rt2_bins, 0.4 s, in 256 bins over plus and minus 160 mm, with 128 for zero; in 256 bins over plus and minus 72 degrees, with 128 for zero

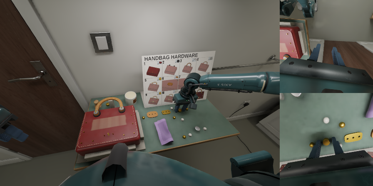R 420 -311 14, -1 0 -100, -1 100 0, 36. L 306 350 173, 1 1 -100, 16 99 1, 39. Base. Head -10 43. Camera 111 -15 482, 72 -13 -68, -18 -98 0

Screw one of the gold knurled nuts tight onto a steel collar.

0 128 128 127 128 128 128 254 128 128 128 128 128 128 165 128 128 128 128 128
